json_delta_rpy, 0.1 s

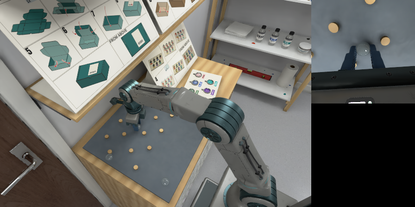R 591 10 25, -1 0 -100, 38 -93 -1, 28. Base. Camera 219 368 763, 38 -53 -76, -83 -56 -4

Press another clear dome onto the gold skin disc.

{"arm": {"position": {"x": -1.8, "y": -1.3, "z": 6.2}, "grip": 0.21}}
